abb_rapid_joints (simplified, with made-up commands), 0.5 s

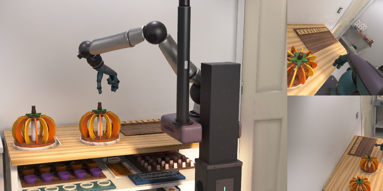R joints -88 40 -44 74 -7 94 118, 365 361 288, 2 -3 -100, 34 -94 4, 63, tips 15 8 125, 24 85 126, 6 85 125, -10 40 66, -21 39 59. Torso joints 770. Base. Camera -1805 968 637, 93 -34 -17, -34 -94 0
MoveAbsJ [-88.2,40.4,-44.2,73.5,-7.4,94.5,118.0], v10, fine, tool0;
g_MoveTo 62.8;
Set_thumb [14.8,7.5,124.6];
Set_index [23.9,85.2,125.5];
Set_middle [6.5,85.4,125.0];
Set_ring [-9.6,40.5,66.1];
Set_little [-21.5,39.3,59.2];
Set_torso [770.2];
Set_base [0.0,0.0,0.0];

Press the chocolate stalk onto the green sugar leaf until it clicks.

Stop;
